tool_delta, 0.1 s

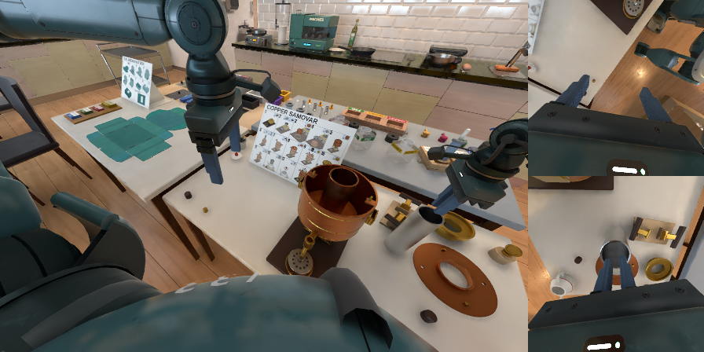R 451 373 265, 0 100 0, 41 0 91, 14. L -74 225 272, 0 100 0, -23 0 -97, 90. Base. Head 22 45. Camera 604, 0 70 71, 100 0 0

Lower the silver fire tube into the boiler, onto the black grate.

R500500520 L500500500
